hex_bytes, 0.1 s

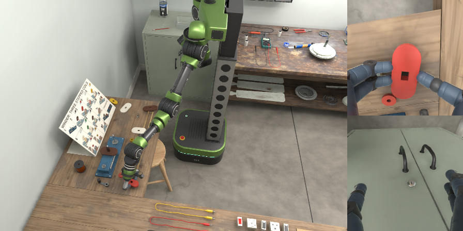R 116 1494 2052, -10 91 39, -99 -13 5, 126, tips 0 -75 146, 12 74 147, -12 74 147. L -248 1372 678, -1 100 -3, -39 -3 -92, 33, tips 0 25 128, 12 -25 130, -12 -25 130. Base. Camera 2175, 0 76 65, 100 1 0

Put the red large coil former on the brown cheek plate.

8008008008008008000008008008008008008008008008007967D97477407D67D6DB4800800800800800800800800800800800800
